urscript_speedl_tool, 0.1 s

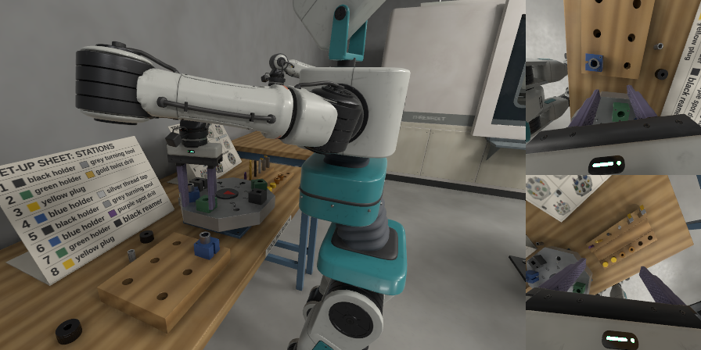R 40 205 1123, -8 100 -2, 90 8 44, 128. L -170 326 652, -1 100 1, -99 -1 16, 64. Base. Camera 472, 1 35 94, 100 -2 0

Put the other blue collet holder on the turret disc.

speedl(in_tool([0.000, 0.000, 0.000, 0.00, 0.00, 0.00]), a=5) # right
rq_move(0) # right
speedl(in_tool([0.173, -0.129, 0.065, -0.01, -0.01, 0.68]), a=5) # left
rq_move(128) # left
set_base([0.000, 0.000, 0.00])
